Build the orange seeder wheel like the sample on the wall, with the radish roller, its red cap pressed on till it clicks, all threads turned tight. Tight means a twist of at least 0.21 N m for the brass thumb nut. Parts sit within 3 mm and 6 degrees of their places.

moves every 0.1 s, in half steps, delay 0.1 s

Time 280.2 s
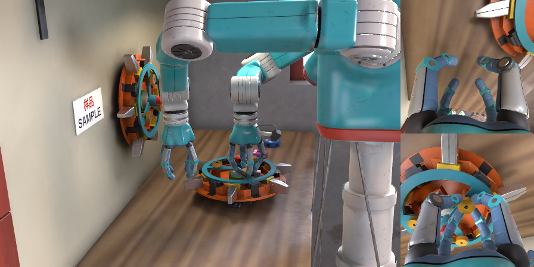C517 R528626569500600500400500497021t500481622i517500623m500515623r483500623e548572638 L486618550500600500562500578045t500529623i529500623m500471623r471500623e498527490

R503494495498618500500i484502492r516502492
R501494496498618500500i484502492r516502492
R501494494498614500500t500508497i487501494m500488495r513501494
R501494494500578500500t500503499i495501498m500495498r505501498e517526486
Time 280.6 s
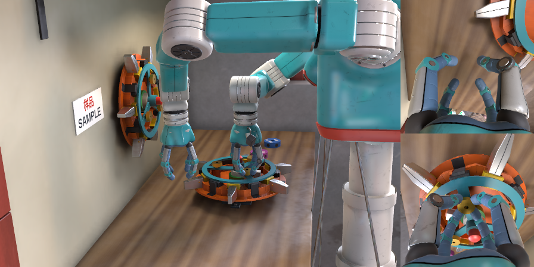C517 R529626570500600500434500575021t500481622i517500623m500516623r483500623e555581636 L486618550500600500562500578045t500529623i529500623m500471623r471500623e498527490

Rt500499500i501500500m500501500r499500500
R501494494499466502500t500498500i502500500m500502500r498500500
R501496496499412502500t500497500i503500500m500502500r498500500
R501498498500384502500i503500500m500501499r499500499
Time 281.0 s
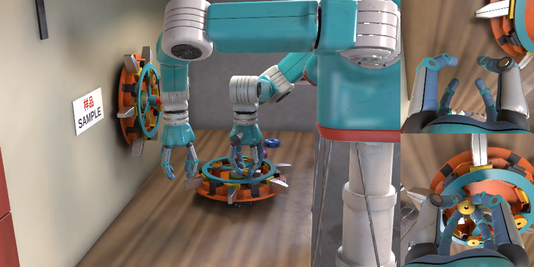C517 R529626569500600500454500589025t500480623i518500623m500519624r479500624e556584635 L486618550500600500562500578045t500529623i529500623m500471623r471500623e498527490

R502498500502380500500t500499500
R502498500502380500500
R502498500500380500500
R502498501500382500500i502500500m500503500r499500500e473452509
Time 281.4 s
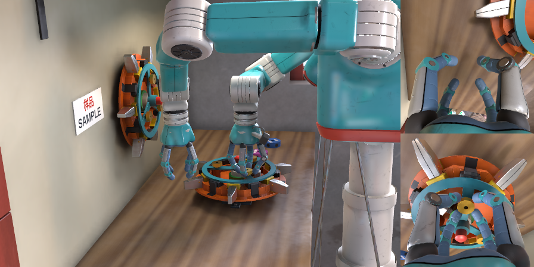C517 R529626569500600500402500522028t500478623i520500623m500520623r478500623e550575638 L486618550500600500562500578045t500529623i529500623m500471623r471500623e498527490

R502498501500382500500
R502498500500382502500
R502498500500382502500t500499500i501500500
R502498501500380500500i501500500m500501500
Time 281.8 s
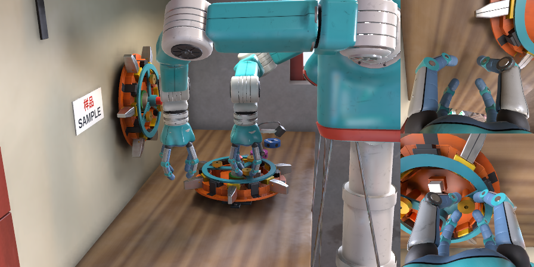C517 R529626569500600500421500439030t500478623i522500623m500522623r477500623e544565639 L486618550500600500562500578045t500529623i529500623m500471623r471500623e498527490

R502498501500380500500
R502498500500382500500
R502496500500382500500
R502496500500380502500
